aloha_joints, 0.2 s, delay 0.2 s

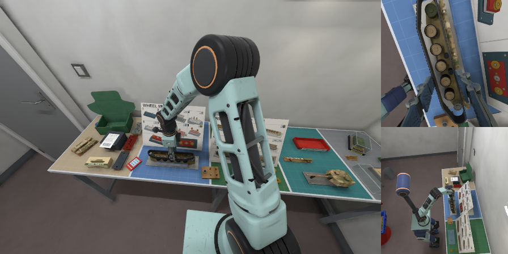R joints -26 35 15 111 -15 37 -40, 392 281 116, -1 -1 -100, 100 1 -1, 48. Torso joints 409. Base. Head 6 46. Camera 0 143 747, 69 7 -72, 10 -100 0
[-0.446, 0.614, 0.265, 1.929, -0.258, 0.640, -0.704, 0.35, 0.409, 0.000, 0.000, 0.000, 0.099, 0.800]

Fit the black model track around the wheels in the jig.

[-0.433, 0.623, 0.268, 1.933, -0.256, 0.624, -0.715, 0.28, 0.409, 0.000, 0.000, 0.000, 0.099, 0.800]
